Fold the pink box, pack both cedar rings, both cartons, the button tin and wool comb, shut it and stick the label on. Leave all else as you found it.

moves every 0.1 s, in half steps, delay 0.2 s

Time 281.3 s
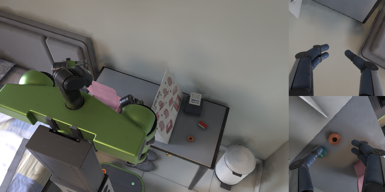C557 R492888466500600499416500445074t500454645i512545646m488545646e494832372 L407812517560551562420543541040t500529645i512472647m488472646e393832410

hold
R503512499t500505500i500495500m500495500
R511530501
R514546503t500505500i500495500m500495500
R514550503t500505500i500495500m500495500
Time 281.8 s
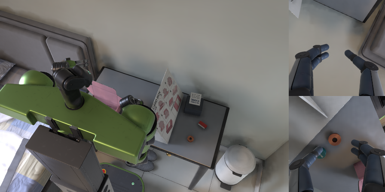C557 R493889466500600500416500445072t500454645i512544646m488544646e494832372 L407811517560550563420543542040t500529645i512472647m488472646e393832410

R509548500t500505500i500495500m500495500
R505546498t500505500i500495500m500495500
R501536498t500505500i500495500m500495500
Rt500505500i500495500m500495500
Rt500505500i500495500m500495500
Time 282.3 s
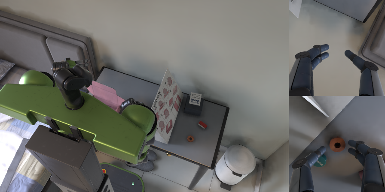C557 R495900467500600500416500445055t500463645i512536646m488536646e494832373 L407811517560550563420543542040t500529645i512472647m488472646e393832410

Rt500505500i500495500m500495500
Rt500505500i500495500m500495500
Rt500505500i500495500m500495500
Rt500505500i500495500m500495500
Rt500505500i500495500m500495500
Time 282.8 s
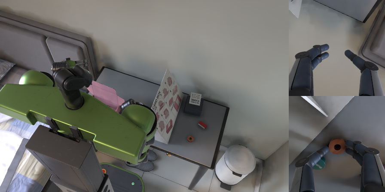C557 R495902467500600500416500445041t500470646i512529647m488529647e494832373 L407811517560550563420543542040t500529645i512472647m488472646e393832410

Rt500499500i500501500m500495500
Rt500499500i500501500m500495500
R501498498t500506498i500496499m500498499
R501496498t500511497i500492498m500496498
R501492498t500514496i500489497m500493497
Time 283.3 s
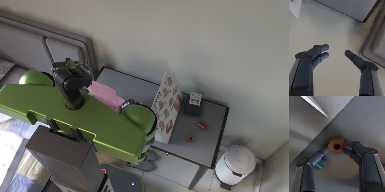C557 R495902467500600500416500445036t500472646i512528647m488522647e494832373 L407811517560550563420543542040t500529645i512472647m488472646e393832410

R501488498t500511497i500489497m500492498
R499476497i500488497
R499458497
R499442497
R501430498
